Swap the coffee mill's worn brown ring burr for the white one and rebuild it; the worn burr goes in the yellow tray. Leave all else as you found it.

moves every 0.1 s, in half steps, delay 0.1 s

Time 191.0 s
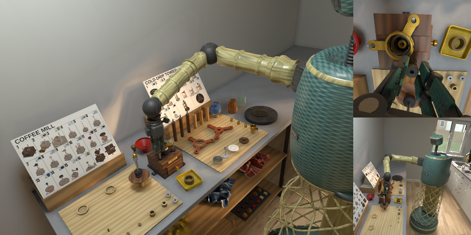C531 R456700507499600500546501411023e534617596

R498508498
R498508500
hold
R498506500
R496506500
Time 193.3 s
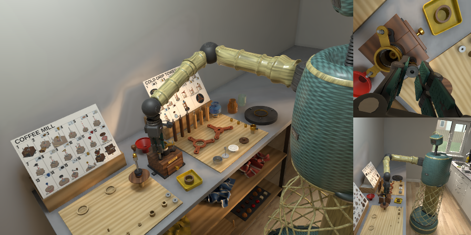C531 R456700507500600500469500405023e533616596

R500502498500604502500e500500500
R500502498500604502500
R498502498498604502500e500500500
R498502498498606502500
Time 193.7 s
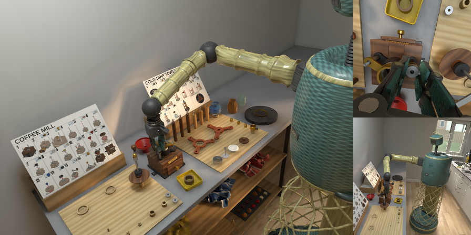C531 R456700507500600500411500454023e533615595

R498502498498606502500e500500500
R498502498500606502500
R498502498500604502500e500500500
R498502498498604502500
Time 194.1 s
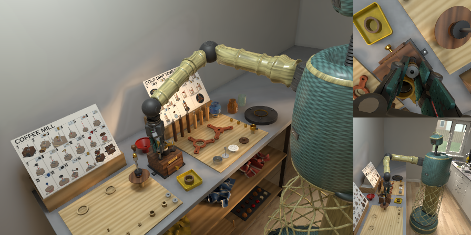C531 R456700507500600501404500529023e533614595

R498502498498606502500e500502500
R498502498500606502500
R498502498500604502500e500500500
R498502498498604502500
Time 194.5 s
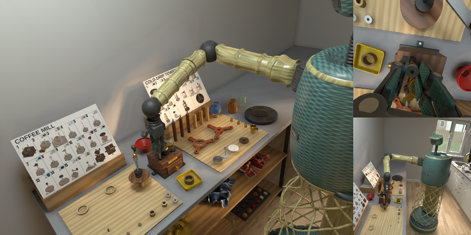C531 R456700507500600500452500588023e533613595

R498502498498606502500e500498500
R498502498500606502500e500498500
R498502498500606502500
R498502498498604502500e500500500
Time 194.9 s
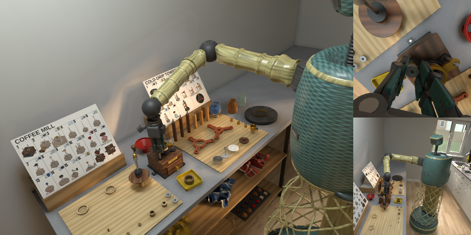C531 R456700507500600501527499596023e533613595

R498502498498604502500
R498502500498604502500e500500500
R498502500498606502500
R498502500498606502500e502498502
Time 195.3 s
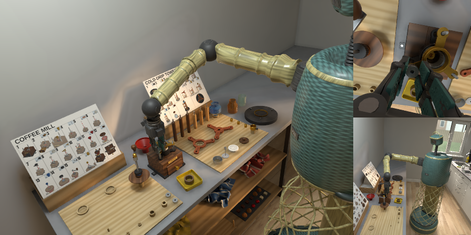C531 R456700507500600500587500550023e533612595

R498502498500604502500
R498502498500586502500e500498500
R498502498500546502500
hold
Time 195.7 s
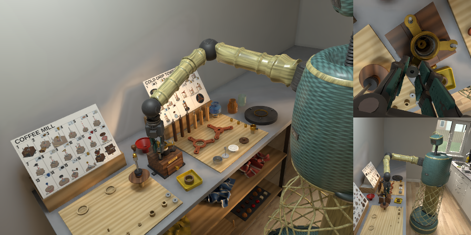C531 R456700507500600500599500485023e533611594

hold
R500500498500500500500
hold
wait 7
R500500498500488502510
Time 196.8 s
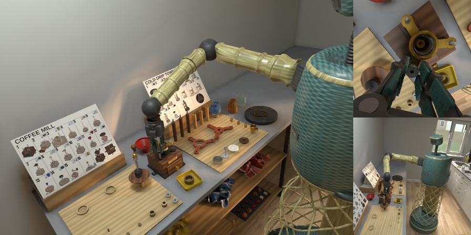C531 R456700507500600500599500483023e532611594

R500502500500472502508
R498502500500442500500e502506504
R500500500500414498500
R500500500500400498500e500510502
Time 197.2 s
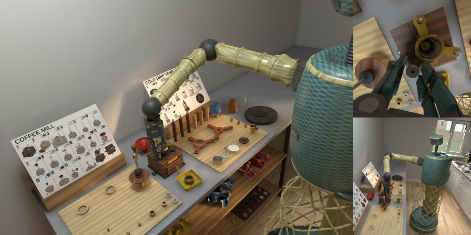C531 R456701507500600500599500515031e533611595

R500500500500398500500
R500500500502398500500e502506504
R500500498502398500500
R500500498500398500500e498506498
